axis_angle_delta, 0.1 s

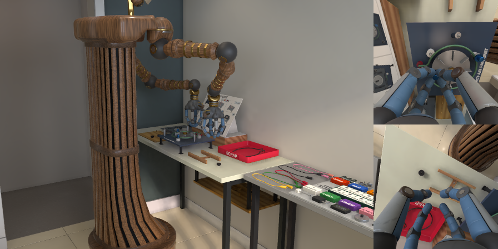R 377 -387 179, 0 0 -100, 43 91 0, 36, tips 0 -28 179, 27 0 178, 0 27 178, -28 0 179. L 516 -22 162, -1 1 -100, -78 -63 0, 11, tips 0 14 178, 14 0 179, 0 -17 178, -16 0 179. Base. Camera -1232 -2184 789, 60 77 -22, 79 -61 0

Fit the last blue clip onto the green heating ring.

right position: 0.0 0.0 0.0; rotation: 0.92 -0.36 0.14 0.1; thumb: 0.0 0.0 0.0; index: 0.0 0.0 0.0; middle: 0.0 0.0 0.0; ring: 0.0 0.0 0.0
left position: 1.1 -3.6 -1.5; rotation: -0.68 -0.73 -0.03 0.8; gripper: 0.0; thumb: 0.0 -0.7 -0.3; index: -1.1 0.0 -0.6; middle: 0.0 1.1 -0.6; ring: 1.2 0.0 -0.6
base: 0.0 0.0 0.0
